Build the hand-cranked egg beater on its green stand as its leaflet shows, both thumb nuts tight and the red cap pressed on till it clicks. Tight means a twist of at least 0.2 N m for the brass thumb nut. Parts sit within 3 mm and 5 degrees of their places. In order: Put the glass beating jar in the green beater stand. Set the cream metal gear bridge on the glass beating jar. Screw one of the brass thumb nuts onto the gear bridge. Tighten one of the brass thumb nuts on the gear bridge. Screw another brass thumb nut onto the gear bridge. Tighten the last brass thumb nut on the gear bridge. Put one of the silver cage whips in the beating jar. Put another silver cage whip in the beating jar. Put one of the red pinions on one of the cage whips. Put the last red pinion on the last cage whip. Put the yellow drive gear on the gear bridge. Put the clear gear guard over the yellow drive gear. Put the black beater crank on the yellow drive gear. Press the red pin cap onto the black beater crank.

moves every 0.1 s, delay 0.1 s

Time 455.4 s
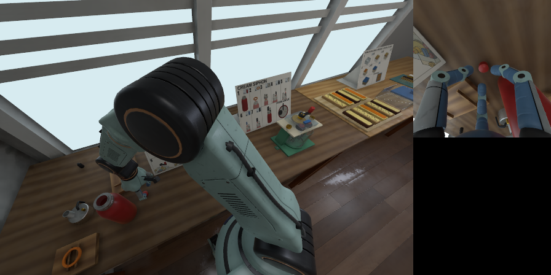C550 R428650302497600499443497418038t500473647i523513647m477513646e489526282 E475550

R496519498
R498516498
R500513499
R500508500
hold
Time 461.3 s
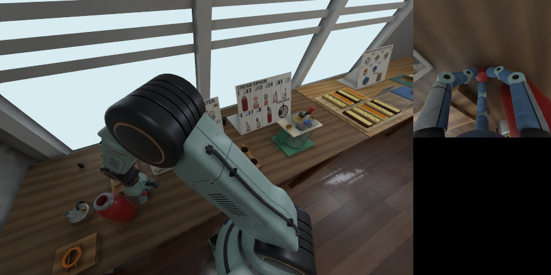C550 R426659301497600499443497418020t500483646i515509646m484509646e483531283 E475550

R501482501
R504476502
R508475504
R514478507500502500500
R521481509499505500500
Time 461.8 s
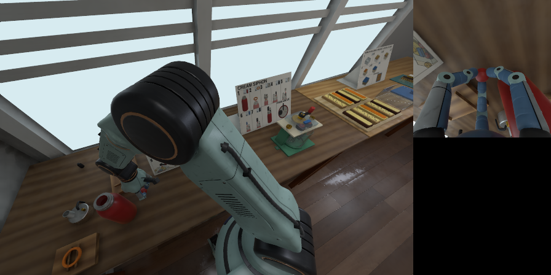C550 R427651301497600499443497418020t500483646i515509646m484509646e489526282 E475550

R531477514499508500500
R540473518500509500500
R547472521500511500500
R551474522500512499500
R554477523500513498500
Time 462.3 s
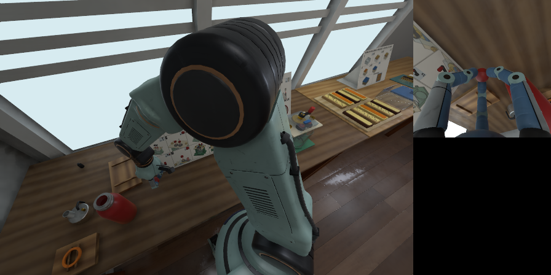C550 R446637310496600499432496427020t500483646i515509646m484509646e506515281 E475550

R556480525500513499500
R557483525500513499500
R557484525500513498500
R557486525500514498500
R557487526500514498500
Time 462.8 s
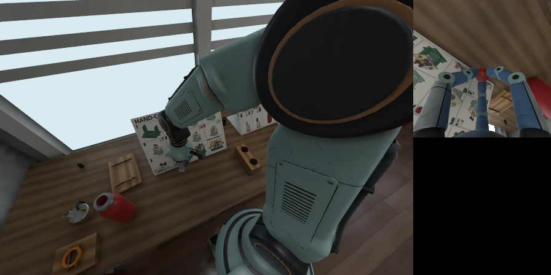C550 R476626323496600499416496445020t500483646i515509646m484509646e526508277 E475550

R556487525500513498500
R557487526501513498500
R557488526501513498500
R558488526500514499500
R558487526500514499500
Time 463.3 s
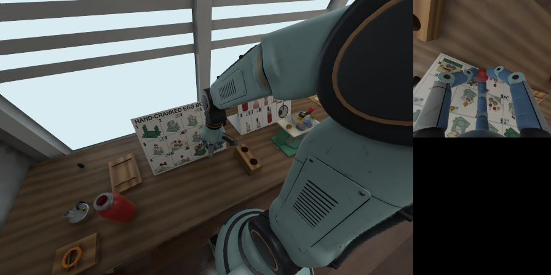C550 R506619337497600500406497467020t500483646i515509646m484509646e537505272 E475550

R558487527500514498500
R556487526500513498500
R556488526500513498500
R558488527501514498500
R557488527501513499500
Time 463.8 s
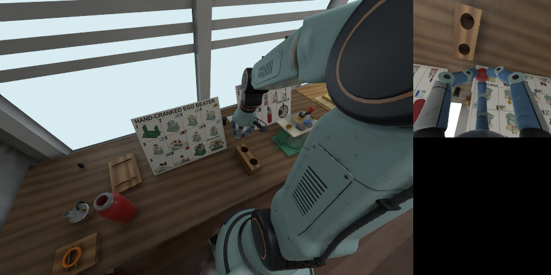C550 R537612351497600500400497492020t500483646i515509646m484509646e541506275 E475550

R557488526500513499500
R557488526500513498500
R558487527500514498500
R558488527500514499500
R558488527501514499500
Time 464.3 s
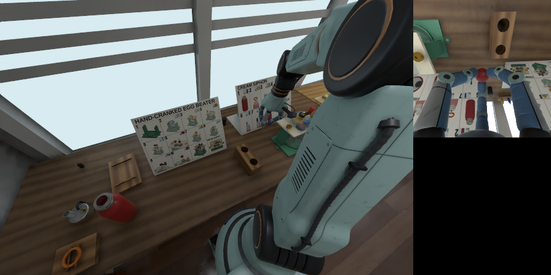C550 R565606363498600501401498514020t500483646i515509646m484509646e547509287 E475550

R558488527501513499500
R557489526500513499500
R558490526500514499500
R557492526501513499500
R557494526501513499500
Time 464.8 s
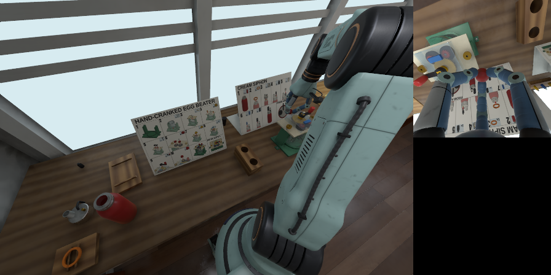C550 R599598378498600501409498541020t500483646i515509646m484509646e561517302 E475550

R553501524501512499500
R546508521501511500500
R528514513500507500500
R513516506500503499500t500511495i487493494
R503510502
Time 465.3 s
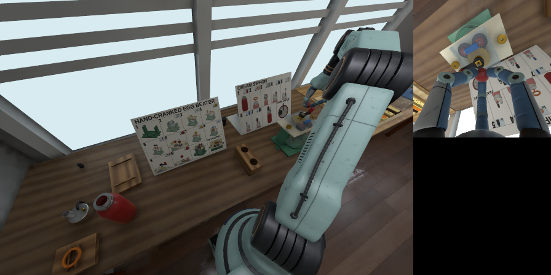C550 R624600389498600502419497559020t500483646i515509646m484509646e577533316 E475550

hold
R500500500
hold
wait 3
R500501500t500517491i479488487m522488487
R501502499t500523487i472484480m528484480
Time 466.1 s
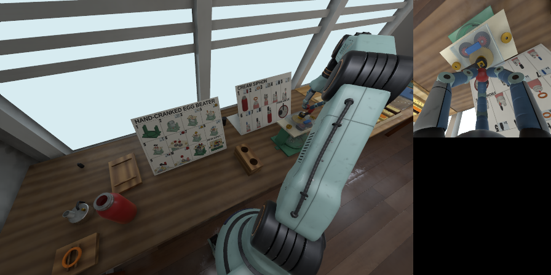C550 R625602390499600502419498559020t500483646i516509646m484509646e578533316 E475550

R501503499500500499500t500523486i472484479m529484479
R501504499
R500505500
R500506500t500522487m529483479
R500506500
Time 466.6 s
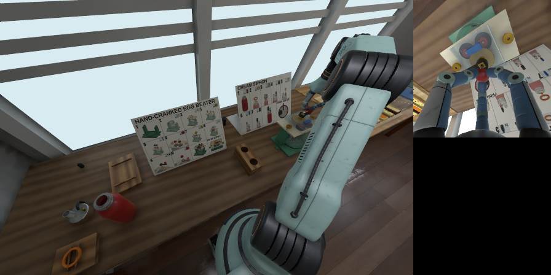C550 R625604390500600502419499559018t500484645i515509646m485509646e577533316 E475550

R500506500
R500505500
R499505500
R499506500
R500506500
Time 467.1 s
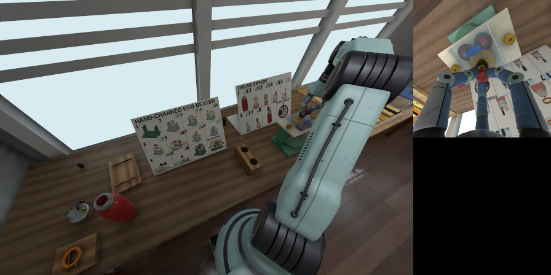C550 R625607390500600502419499559018t500484645i515509646m485509646e577534317 E475550

R500506500
R500506500
R500505500
R500500500
hold
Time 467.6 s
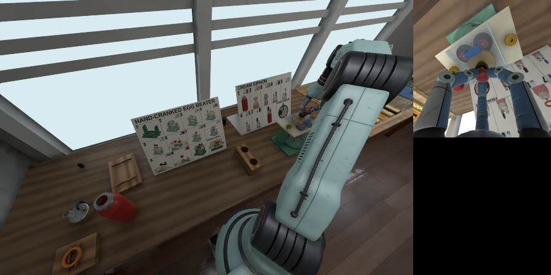C550 R625610390500600502419499559018t500484645i515509646m485509646e578534317 E475550

hold
hold
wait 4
R500501500
R500503500
R500504500
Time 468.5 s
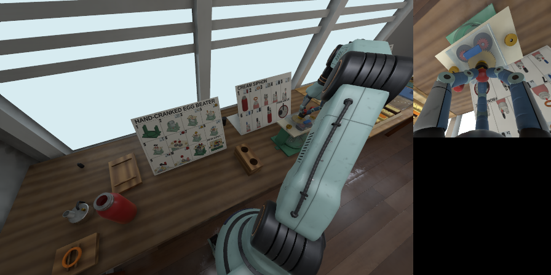C550 R625610390500600502419499559018t500484645i515509646m485509646e578534317 E475550

R500506500t500521488m529483478
R500508500
R500500500
hold
hold
hold
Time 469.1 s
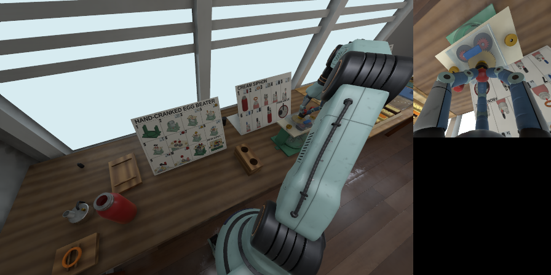C550 R625610390500600502419499559018t500484645i515508645m485509646e577534317 E475550

hold
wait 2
R500501500
R500502500
R500504500
R500505501
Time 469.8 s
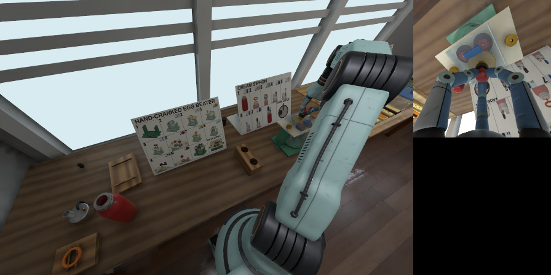C550 R625610390500600502419499559018t500484645i515508645m485509646e578534317 E475550

R500504501
R500504501
R500505501i472485481
hold
R500504501
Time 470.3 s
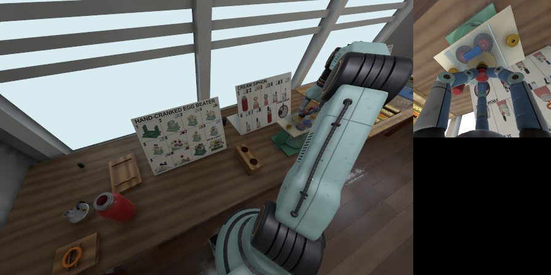C550 R625612390500600502419499559018t500484645i515508645m485509645e578534317 E475550

R500501501
hold
R500501501
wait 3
R500503501
R499504500
R499506500
R500507501
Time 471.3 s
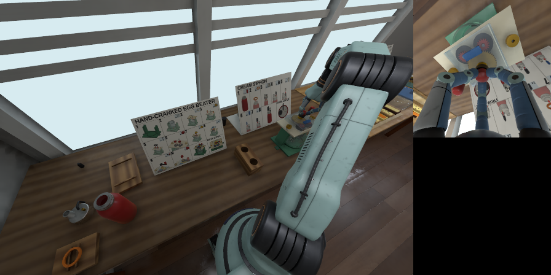C550 R625612390500600503419499559018t500484645i515508646m485509645e578534317 E475550

R500507501
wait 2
R499504501
R499501501
R500499501
R500498501
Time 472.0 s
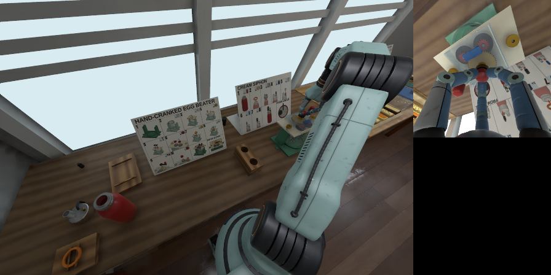C550 R625612390500600502419499559018t500483645i515508646m485509645e578534317 E475550

hold
R499498501
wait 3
R500499501
hold
hold
Rt500512494i484492492m516491491
Rt500501500i499500500m501500500
Rt500498500i502501500m498501500
Rt500496500i503502500m497502500
Rt500491500i508505500m493505500
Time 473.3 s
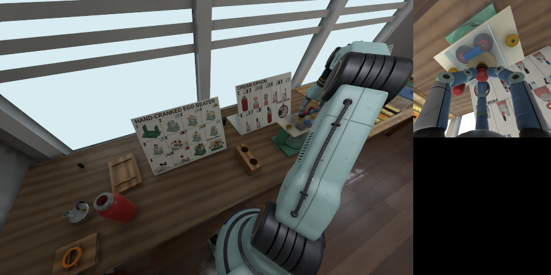C550 R625612390500600502419499559021t500481646i516509646m484509646e578534317 E475550

Rt500490500i509506500m492505500
Rt500494500i506504500
hold
hold
hold
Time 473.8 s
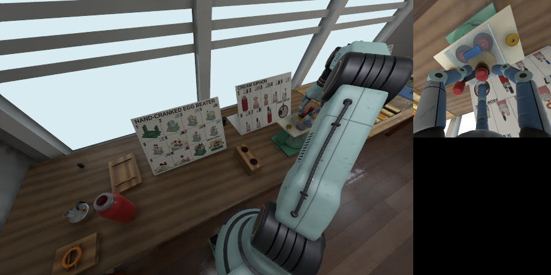C550 R625612390500600502419499559042t500471646i525514646m475515646e578534317 E475550

R500491500
R500480500
R500468499503500498500
R499461499508500495500
R498455497516500491500
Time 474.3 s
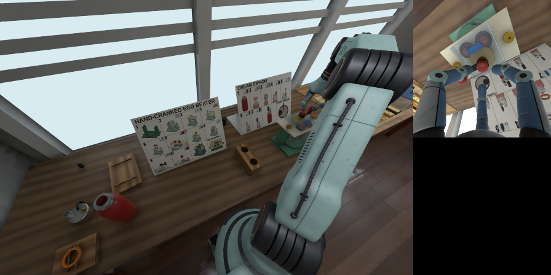C550 R625602390502600506419499559042t500471646i525514646m475515646e577532315 E475550

R498455497524500487500t500496500i504502500m496502500
R498456496529501484500
R498459496530501482500t500493500i505503500m495503500
R498464497528500484500t500494500i505503500m495503500
R499471498523500486500t500494500i505504500m495503500
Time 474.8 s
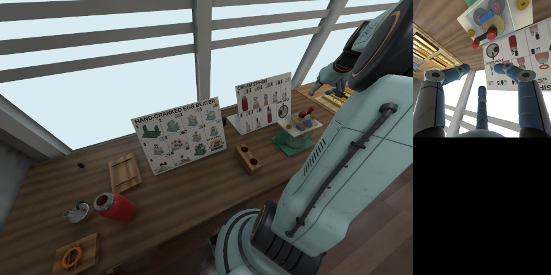C550 R625580390525586545419493558051t500466646i529516646m471517646e561512291 E475550

R500480499517501490500t500492500i507505500m493504500
R500487500512500493500
R500493500506500496500i504502500
hold
hold
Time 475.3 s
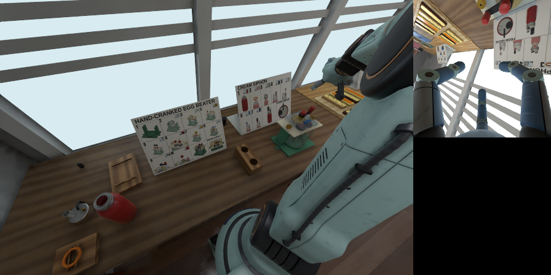C550 R625569390538564567417490556070t500456646i537522646m463521646e553507279 E475550

hold
hold
hold
hold
hold
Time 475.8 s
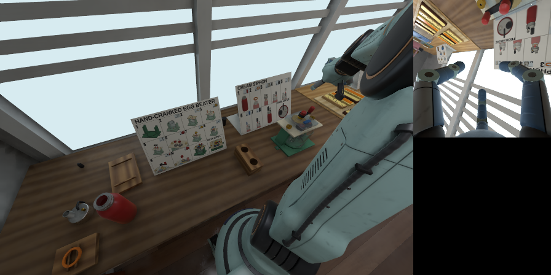C550 R625569390538564567417490556071t500456646i538522646m463522646e552507279 E475550

hold
hold
hold
hold
hold
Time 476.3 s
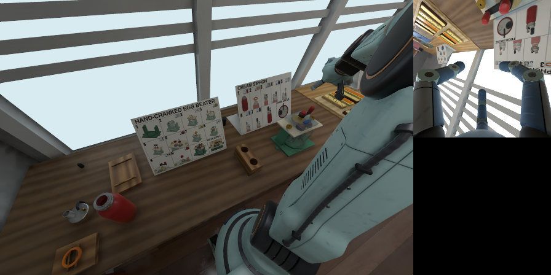C550 R625569390538564567417490556071t500456646i538522646m463522646e552507279 E475550

done
